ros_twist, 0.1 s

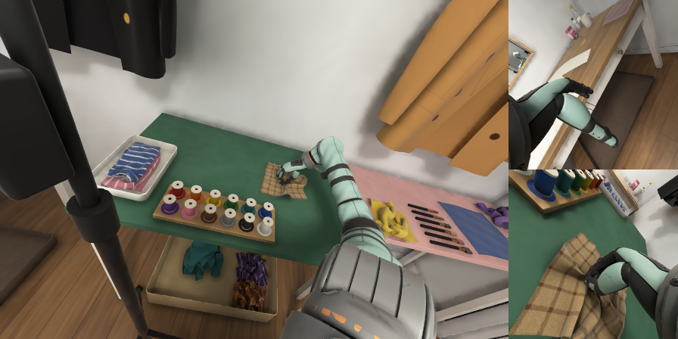R 332 -658 12, -5 -3 -100, 87 49 -6, 0, tips 14 37 102, 18 47 104, 4 46 103. L 666 221 168, 0 0 -100, -99 -16 0, 81, tips 13 10 103, 18 -89 104, 3 -89 105. Base. Head -55 30. Camera 212 -74 497, 31 -71 -63, -78 -57 26

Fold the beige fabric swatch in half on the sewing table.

right_twist: {linear: {x: 0.000, y: 0.000, z: 0.000}, angular: {x: 0.00, y: 0.00, z: 0.00}}
right_gripper: {position: 0.000}
right_thumb: {thumb_x: 0.002, thumb_y: 0.010, thumb_z: -0.003}
right_index: {index_x: 0.000, index_y: 0.000, index_z: 0.000}
right_middle: {middle_x: 0.000, middle_y: 0.000, middle_z: 0.000}
left_twist: {linear: {x: 0.000, y: 0.000, z: 0.000}, angular: {x: 0.00, y: 0.00, z: 0.00}}
left_gripper: {position: 0.081}
left_thumb: {thumb_x: 0.000, thumb_y: 0.000, thumb_z: 0.000}
left_index: {index_x: 0.000, index_y: 0.000, index_z: 0.000}
left_middle: {middle_x: 0.000, middle_y: 0.000, middle_z: 0.000}
cmd_vel: {linear: {x: 0.000, y: 0.000}, angular: {z: 0.00}}
head: {pan: 0.00, tilt: 0.00}
